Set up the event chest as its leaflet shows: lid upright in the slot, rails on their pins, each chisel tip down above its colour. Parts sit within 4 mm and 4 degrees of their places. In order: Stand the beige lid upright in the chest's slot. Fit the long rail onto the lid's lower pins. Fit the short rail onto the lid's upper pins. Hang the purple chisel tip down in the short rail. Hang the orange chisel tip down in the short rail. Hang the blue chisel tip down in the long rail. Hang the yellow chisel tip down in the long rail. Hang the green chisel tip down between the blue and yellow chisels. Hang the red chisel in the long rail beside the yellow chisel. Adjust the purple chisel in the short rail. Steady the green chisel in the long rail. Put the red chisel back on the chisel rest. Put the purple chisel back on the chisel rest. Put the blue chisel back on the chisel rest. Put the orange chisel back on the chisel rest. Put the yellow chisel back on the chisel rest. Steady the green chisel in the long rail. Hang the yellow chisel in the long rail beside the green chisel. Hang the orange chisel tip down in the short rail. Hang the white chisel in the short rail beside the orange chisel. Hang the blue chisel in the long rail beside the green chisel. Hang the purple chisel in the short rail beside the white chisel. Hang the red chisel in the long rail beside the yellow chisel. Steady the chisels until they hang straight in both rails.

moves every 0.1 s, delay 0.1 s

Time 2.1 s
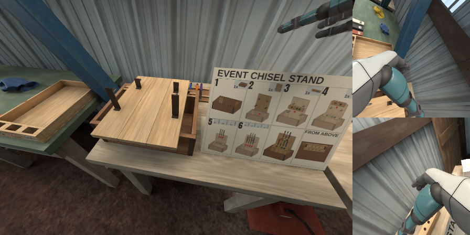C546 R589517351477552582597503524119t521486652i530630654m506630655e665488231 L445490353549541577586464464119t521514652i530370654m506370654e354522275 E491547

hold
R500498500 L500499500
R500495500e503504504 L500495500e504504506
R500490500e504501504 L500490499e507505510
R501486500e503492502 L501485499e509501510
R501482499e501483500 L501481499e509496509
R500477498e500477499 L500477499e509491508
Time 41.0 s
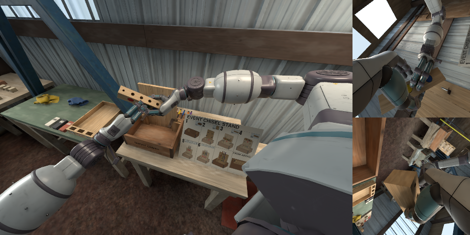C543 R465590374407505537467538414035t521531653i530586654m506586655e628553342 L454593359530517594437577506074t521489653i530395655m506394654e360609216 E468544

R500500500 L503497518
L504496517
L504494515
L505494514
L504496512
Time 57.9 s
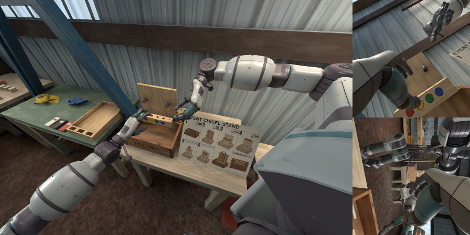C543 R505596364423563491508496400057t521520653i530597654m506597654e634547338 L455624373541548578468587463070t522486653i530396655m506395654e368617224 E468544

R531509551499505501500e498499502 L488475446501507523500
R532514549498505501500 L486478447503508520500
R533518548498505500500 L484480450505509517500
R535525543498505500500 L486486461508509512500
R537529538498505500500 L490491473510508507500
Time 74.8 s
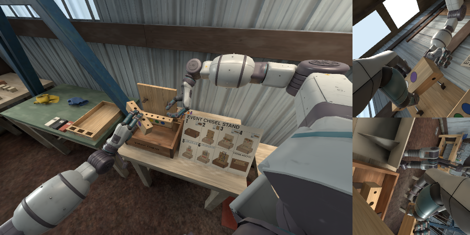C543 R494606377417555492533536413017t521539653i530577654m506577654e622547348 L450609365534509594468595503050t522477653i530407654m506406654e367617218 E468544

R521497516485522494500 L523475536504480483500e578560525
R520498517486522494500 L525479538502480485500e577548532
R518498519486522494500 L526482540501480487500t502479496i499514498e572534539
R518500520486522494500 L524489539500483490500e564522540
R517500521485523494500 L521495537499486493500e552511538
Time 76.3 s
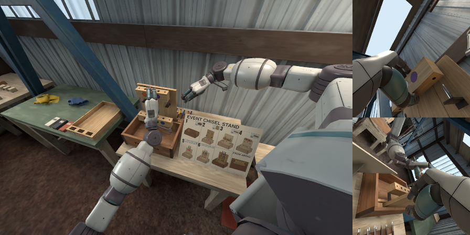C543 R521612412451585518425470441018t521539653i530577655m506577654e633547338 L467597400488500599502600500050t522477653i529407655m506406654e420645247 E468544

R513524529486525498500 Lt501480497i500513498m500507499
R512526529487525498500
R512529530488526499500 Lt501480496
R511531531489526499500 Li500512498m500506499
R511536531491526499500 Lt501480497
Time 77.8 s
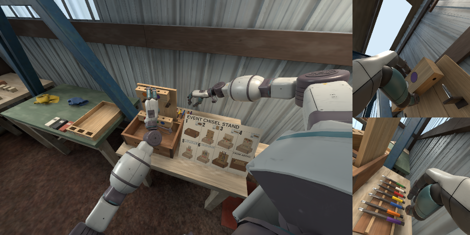C543 R535648445472594516416467543018t521539653i530577655m506577654e627554344 L467598400488500599502600500051t522478653i530407655m506407654e420645247 E468544

R500500500500500500500 Lt501479496i500512498m500506499
hold
hold
L501500501
L502501502
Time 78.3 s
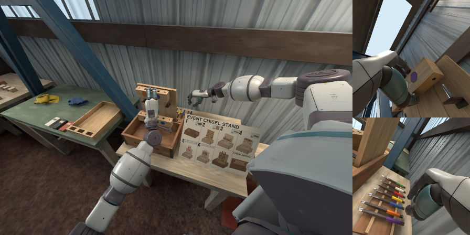C543 R535648445472594516416467544018t521539653i530577655m506577654e627554344 L467598400488500599502600500050t522478653i530407655m506406654e420645247 E468544

L503503504501501501500
L504504505
L503503505501501501500
L503502504
hold
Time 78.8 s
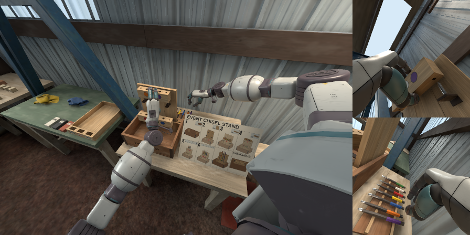C543 R535648445472594516416467544018t521539653i530577655m506577654e627554344 L469599402490499599501600501050t522478653i530407655m506406654e420644249 E468544

L501501501500501500500
L500500500
hold
hold
L501501500
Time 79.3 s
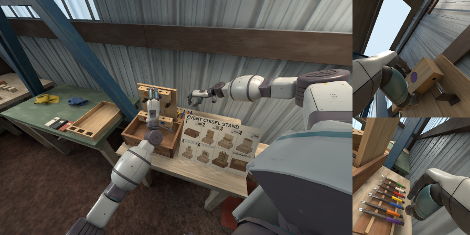C543 R535648445472594516416467544018t521539653i530577655m506577654e627554344 L469599403491498600501600502050t522478653i530407655m506406654e420643250 E468544

L501502500500499500500
L501503500
L500504500500499499500
L500505500
L501505500500499500500
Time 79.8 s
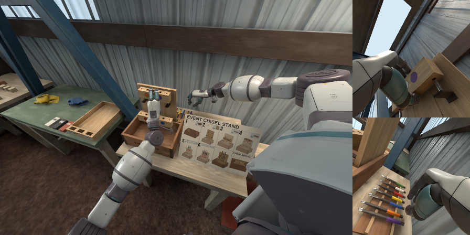C543 R535648445472594516416467544018t521539653i530577655m506577654e627554344 L469601403489499599502600501050t522478653i530407655m506406654e421644250 E468544

L501505500
L501505500
L500505500
L500505500
L500505500
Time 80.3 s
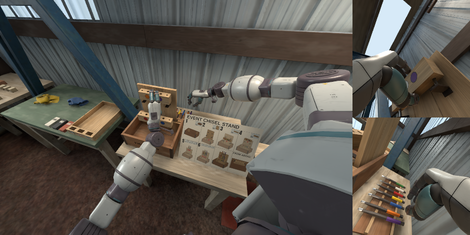C543 R535648445472594516416467544018t521539653i530577655m506577654e627554344 L470604403489499599501600502050t522478653i530407655m506406654e421644250 E468544

L500505500
L500505500
L500505500
L500505501
L500505501
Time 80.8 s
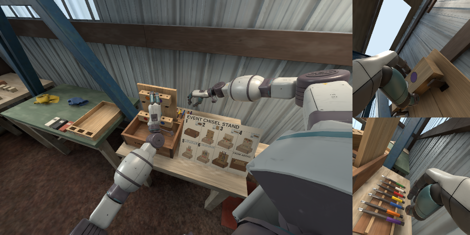C543 R535648445472594516416467544018t521539653i530577655m506577654e627554344 L470607403489499599501600501050t522478653i530407655m506406654e421644249 E468544

L500504501e496498502
L500503500e496498502
Le498499501
L501501500
hold
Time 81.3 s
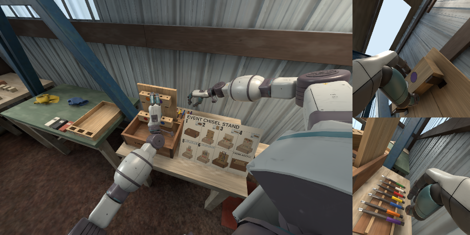C543 R535648445472594516416467544018t521539653i530577655m506577654e627554343 L470608403489499599501600502050t522478653i530407655m506406654e421644250 E468544

hold
R500505497500499499500 Lt501483497i499510498m500505499
R501510494500497499500 Lt501493499i500504499m500502499
R501517491499495498500 Lt500501500i501500500m500499500
R501522491498493497500 L500500500i500499500
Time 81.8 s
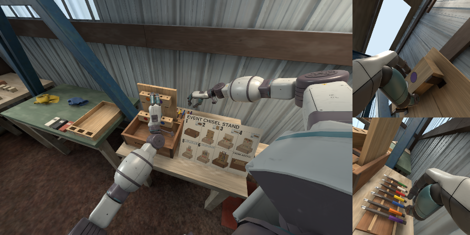C543 R536650444472595516415468541018t521539653i530577655m506577654e627555344 L470609403489499599501600501052t521479653i530407654m506406654e421644250 E468544

R500528492497493496500 Li500499500m500499500
R500531495497493497500 Lt500499500i500498500m500498500
R498529497498495498500 Lt500501500i500497500m500497500
R497524499 Lt500505500i500494500m500494500
R497517500500499499500 Lt501508500i500493500m500493500
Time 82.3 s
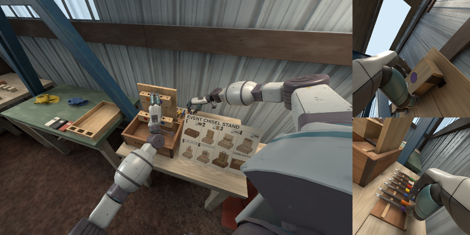C543 R535664440475596509409474533018t521539653i530577655m506577654e621560347 L470609403489499599501600501058t521482653i530404654m506403654e421644250 E468544

R499510501 L500500499t500506500m500495500
R500505500 L500500495t500502500m500498500
R500502500 L499500491
L497500484499501500500t500499500
L495500479499503499500
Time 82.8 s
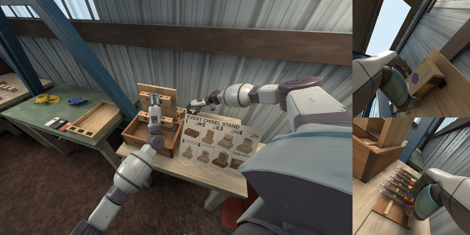C543 R535668440476597509409474532018t521539653i530577655m506577654e618563348 L470609401489499599501600501069t521488653i530398654m506397654e420644248 E468544

L489501477496507498500
L481502479493510497500
L470501485489514495500e456489474
L461502491486517494500
L451502498484519494500
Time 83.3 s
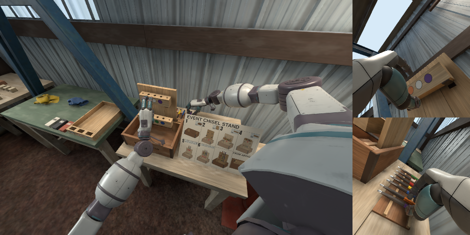C543 R535668441476597509409474532018t521539653i530577655m506577654e618563349 L461610391505512599506599488069t521487653i530398654m506397654e408645236 E468544

L446504503482519494500
L444503506481518495500e442459492
L447502508480517497500e448457497
L450502510479517499500e464466502
L455503512478516501500e481478509
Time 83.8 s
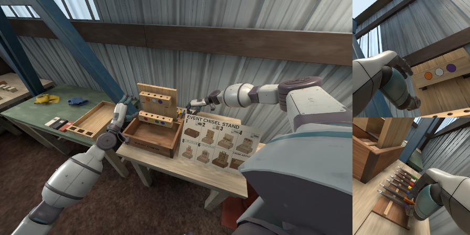C543 R535668441476597509409474532018t521539653i530577655m506577654e619563349 L436612393536540584505589455069t521487653i530398654m506397654e380627230 E468544

L462504513478516501500e484475518
L466503514478516502500e480464527
L472503514478517501500
L478506514478516501500
L485505514478516501500
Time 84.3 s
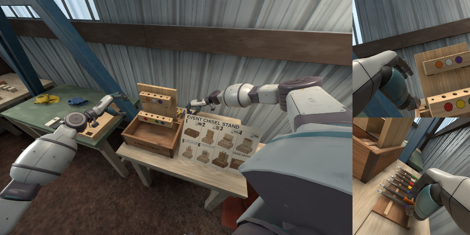C543 R535668441476597509409474533018t521539653i530577655m506577654e619563349 L419615398556567550486566426069t521487653i530398654m506397654e372613240 E468544

L490506514478516501500
L496506513480515501500
L499507511483513501500
L500505508488509500500
L500503505492506500500
